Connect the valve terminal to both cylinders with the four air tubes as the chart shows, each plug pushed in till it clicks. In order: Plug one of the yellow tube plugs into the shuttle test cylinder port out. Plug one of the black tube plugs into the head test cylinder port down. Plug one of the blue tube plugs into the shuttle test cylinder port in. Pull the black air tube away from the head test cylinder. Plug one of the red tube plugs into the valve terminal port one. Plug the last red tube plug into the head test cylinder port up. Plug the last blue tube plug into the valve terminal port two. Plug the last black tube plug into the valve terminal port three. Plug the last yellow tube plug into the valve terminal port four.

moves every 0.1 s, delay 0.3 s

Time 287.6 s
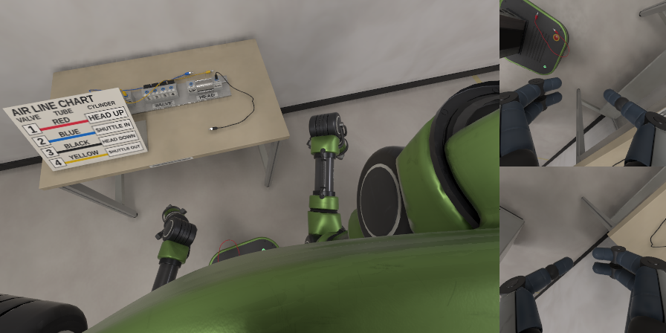C566 R568693352497594533412482544025t500479630i512521630m488520630e549652257 L437727292498599510433491573060t500540638i512462638m488462639e440645193 E481567

R499500497500500501500 L496490508511522509500t500511502i500489503m500489503
L497490507511521509500t500516500i500483501m500484501
R499500497 L498490507511521509500t500523500i500477500m500481500
L499491506511520510500t500517501i500484501m500483501
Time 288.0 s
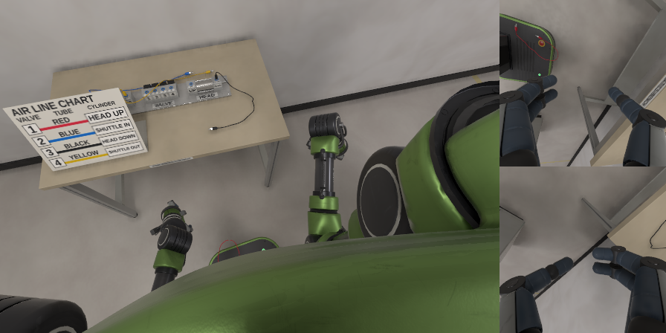C566 R568694352497594533412482544025t500479630i512521630m488520630e549652257 L435723295492597523456476587079t500549645i512453646m488452647e442642187 E481567

R499500498499500500500 L500492506511520511500i500491501
R499500498 L501492506512520511500t500506500i500494500m500492500
R499500498499499501500 L502493506512520511500
R499500498 L504493505512519511500i500497499m500497499
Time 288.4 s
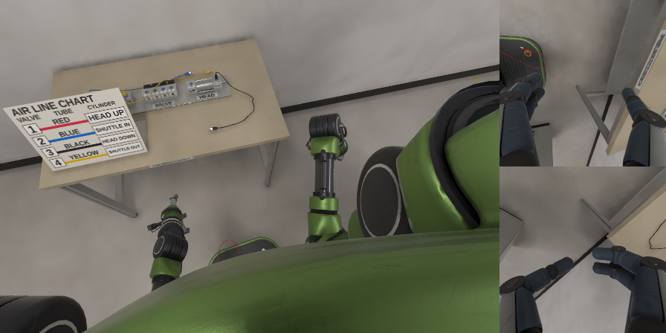C566 R567694351496594533412481544025t500479630i512521630m488520630e549652256 L434720298489593534476464590122t500571646i512431647m488432647e445641184 E481567

R499500498 L506493505512519511500
R499500498 L507493504513518512500
R499500498 L508494504514517513500
R499500498 L509495504515516513500
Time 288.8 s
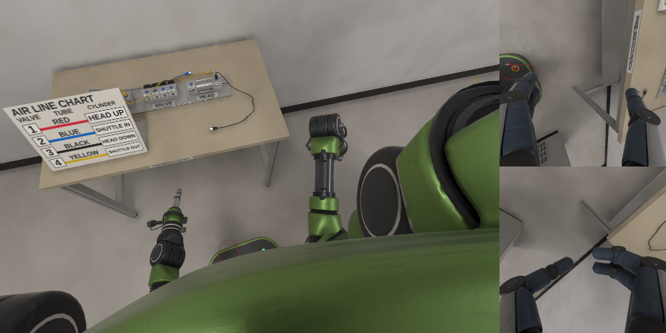C566 R567694351495595532412481544025t500479630i512521630m488520630e549652256 L435718300487587548501452587126t500575646i512427647m488427647e449639181 E481567

R499500498499500500500 L511495504515516513500
R499501498 L512495504515515513500
R499501498 L513496503515515513500
R499501498499499501500 L514496503516515513500
